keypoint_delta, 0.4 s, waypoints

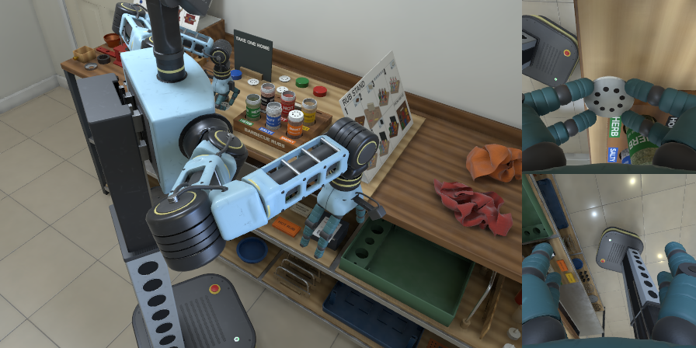R 160 652 556, 0 100 0, -73 0 -69, 112, tips 19 -66 131, 19 66 131, -19 66 131, -19 -66 131. L -119 873 1318, 0 100 1, 55 -1 84, 26, tips 19 21 108, 19 -21 109, -19 -20 108, -19 20 109. Base. Camera 966, 1 67 74, 100 -2 0

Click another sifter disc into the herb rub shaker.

R500500500500500500500500500t500500500i500500500m500500500r500500500 L554423498492500487508500511t500494497i500507496m500508496r500493496 B500500500
